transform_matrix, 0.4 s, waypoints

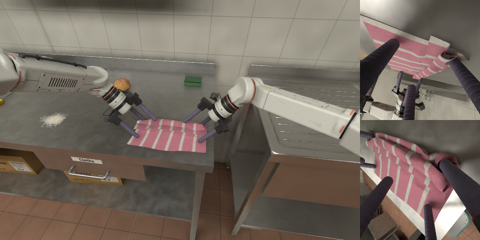R 681 24 910, 0 64 -77, 87 -38 -32, 94. L 674 233 911, -1 -64 -77, 87 38 -33, 97. Camera 139 12 1417, 75 11 -65, 14 -99 0
right matrix: 0.493 0.870 -0.004 0.681 0.667 -0.375 0.644 0.024 0.559 -0.321 -0.765 0.910; gripper: 0.094
left matrix: -0.501 0.865 -0.005 0.674 0.665 0.381 -0.643 0.233 -0.554 -0.326 -0.766 0.911; gripper: 0.097

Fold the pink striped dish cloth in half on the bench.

right matrix: 0.503 0.864 -0.010 0.643 0.665 -0.380 0.643 0.023 0.552 -0.331 -0.766 0.907
left matrix: -0.497 0.868 0.001 0.635 0.666 0.382 -0.641 0.232 -0.557 -0.317 -0.767 0.909
